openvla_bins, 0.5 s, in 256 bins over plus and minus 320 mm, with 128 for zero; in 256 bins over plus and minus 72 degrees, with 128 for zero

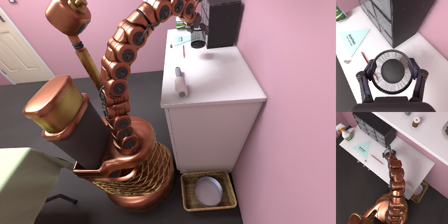R 170 -437 823, 49 2 87, 81 36 -47, 78. Camera 1323, -13 -67 -73

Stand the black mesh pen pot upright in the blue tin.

134 163 90 129 133 134 183
